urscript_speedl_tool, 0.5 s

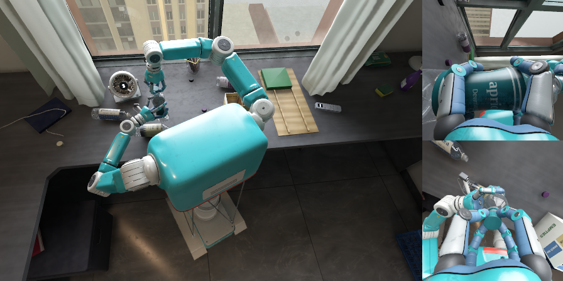R -228 858 770, -11 99 1, 97 11 -24, 24, tips 0 -17 122, 17 0 123, 0 20 123, -20 0 122. L -213 979 779, 74 -11 66, -54 -69 48, 66, tips 0 47 122, 30 0 122, 0 -33 122, -44 0 122. Base. Camera 1930, 3 87 50, 100 -4 0

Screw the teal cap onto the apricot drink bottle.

speedl(in_tool([0.001, 0.003, 0.010, -0.24, 0.03, 0.00]), a=5) # right
rq_move(237) # right
set_thumb([0.000, 0.000, 0.000]) # right
set_index([0.000, 0.000, 0.000]) # right
set_middle([0.000, 0.000, 0.000]) # right
set_ring([0.000, 0.000, 0.000]) # right
speedl(in_tool([0.000, 0.000, 0.000, 0.00, 0.00, 0.00]), a=5) # left
rq_move(151) # left
set_thumb([0.000, 0.000, 0.000]) # left
set_index([0.000, 0.002, 0.000]) # left
set_middle([0.000, -0.002, -0.001]) # left
set_ring([0.000, 0.000, 0.000]) # left
set_base([0.000, 0.000, 0.000])
